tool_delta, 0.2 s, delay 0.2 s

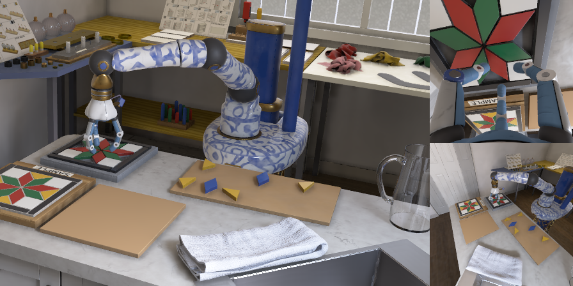R -286 724 1778, -1 100 -1, 49 0 -87, 49, tips 0 -32 147, 28 17 147, -28 16 147. Base. Camera 789, 3 36 93, 100 -7 0

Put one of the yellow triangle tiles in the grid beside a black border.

R552568481500500517487t500504500i497498500m503498500
